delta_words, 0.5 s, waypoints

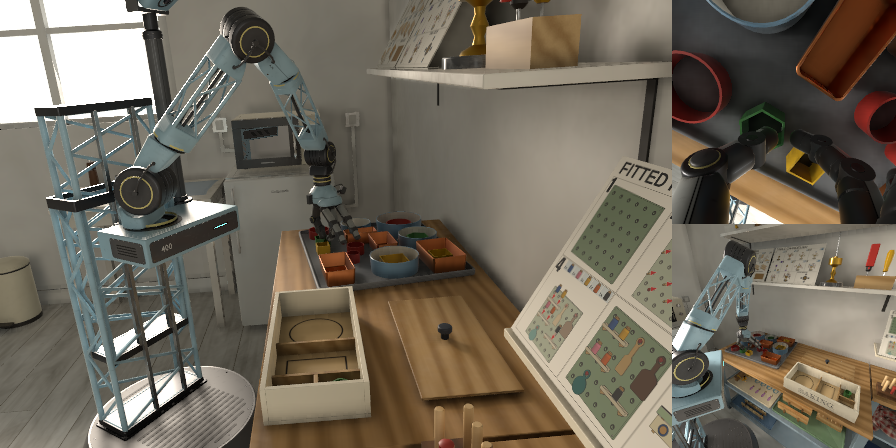R -68 551 1638, 0 100 0, 65 0 -76, 12, tips 0 -19 176, 30 124 157, 0 17 178, -30 124 157. Camera 604, -2 30 95, 100 6 0

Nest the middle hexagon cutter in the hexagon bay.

R down 7 near 1 tipaway 0 close 1t500501500i500500500m500500500r500500500
